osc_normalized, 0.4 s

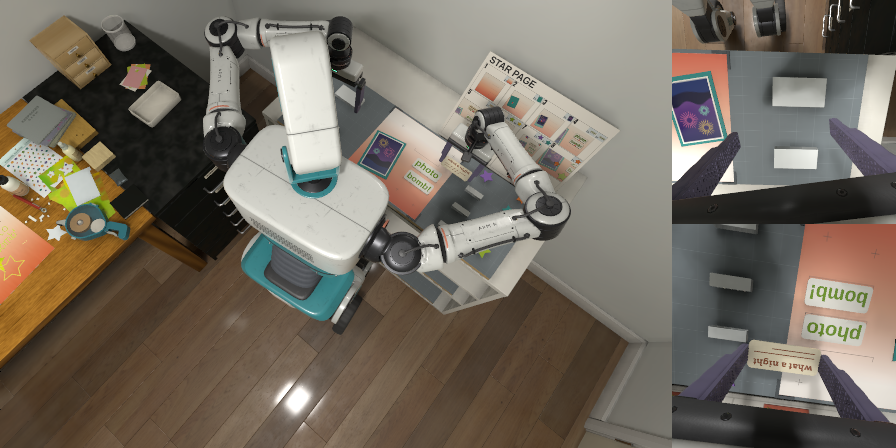R 481 -263 71, -1 -1 -100, 13 99 -1, 99. L 444 168 151, 0 0 -100, -4 100 0, 128. Base. Camera -201 -217 1152, 27 16 -95, 53 -85 1

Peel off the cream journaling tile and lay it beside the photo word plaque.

[0.140, 0.496, -0.051, 0.000, 0.000, 0.000, -0.47, 0.000, 0.000, 0.000, 0.000, 0.000, 0.000, -1.00, 0.000, 0.000, 0.000]
